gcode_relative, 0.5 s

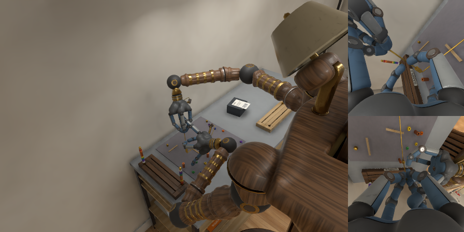R 676 -37 1071, -39 21 -90, -74 50 44, 0, tips 0 -8 179, 10 0 179, 0 10 179, -9 0 178. L 647 -21 1003, 91 20 -36, 10 -95 -28, 12, tips 0 16 163, 145 0 159, 0 -16 163, -143 0 160. Base. Camera -98 653 2023, 60 -49 -63, -69 -72 -10

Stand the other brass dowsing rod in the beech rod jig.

T1 G91 G1 X71.8 Y-11.4 Z41.0 A2.0 B-7.7 C-3.9 S0.0
T1 M100 (thumb) 0.0 2.9 -1.3
T1 M100 (index) -2.5 0.0 -2.0
T1 M100 (middle) 0.3 -5.2 -3.1
T1 M100 (ring) 2.9 1.1 -1.4
T2 G91 G1 X0.0 Y0.4 Z0.0 A0.0 B0.0 C0.0 S12.1
T2 M100 (index) 0.5 0.0 -0.9
